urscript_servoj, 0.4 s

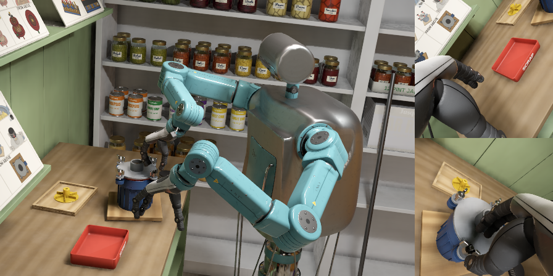R joints 107 23 -99 116 74 -111 140, 442 -126 1052, 0 0 -100, 63 -78 0, 39, tips 15 20 124, 24 73 125, 6 76 125. L joints 61 48 -26 96 77 -90 -15, 529 291 1090, 0 0 -100, -71 71 0, 96, tips 15 12 123, 21 -106 124, 4 -106 125. Torso joints 335. Base. Camera 861 1459 1760, -33 -88 -35, -94 31 9
servoj([1.8724, 0.3957, -1.7302, 2.0180, 1.2958, -1.9307, 2.4449]) # right
rq_move(151) # right
set_thumb([0.015, 0.020, 0.124]) # right
set_index([0.024, 0.073, 0.125]) # right
set_middle([0.006, 0.076, 0.125]) # right
servoj([1.0580, 0.8363, -0.4499, 1.6672, 1.3434, -1.5717, -0.2620]) # left
rq_move(0) # left
set_thumb([0.015, 0.012, 0.123]) # left
set_index([0.021, -0.106, 0.124]) # left
set_middle([0.004, -0.106, 0.125]) # left
set_torso([0.335])
set_base([0.000, 0.000, 0.0000])

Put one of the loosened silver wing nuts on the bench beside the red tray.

servoj([1.8984, 0.3767, -1.8064, 2.0115, 1.3096, -1.8705, 2.4877]) # right
rq_move(183) # right
set_thumb([0.015, 0.026, 0.124]) # right
set_index([0.024, 0.068, 0.124]) # right
set_middle([0.006, 0.068, 0.124]) # right
servoj([1.0549, 0.8366, -0.4505, 1.6669, 1.3425, -1.5689, -0.2631]) # left
set_torso([0.336])
set_base([0.000, 0.000, -0.0002])
